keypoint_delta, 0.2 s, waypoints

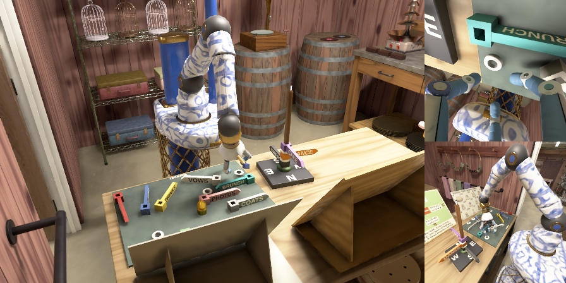R 55 666 1043, 8 87 49, -100 7 3, 55, tips 0 -34 147, 30 17 146, -33 19 146. Base. Camera 731, -2 48 88, 100 4 0

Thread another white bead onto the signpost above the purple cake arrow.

R496504500495501501504500503t500500500i501501500m504499500 B500500500
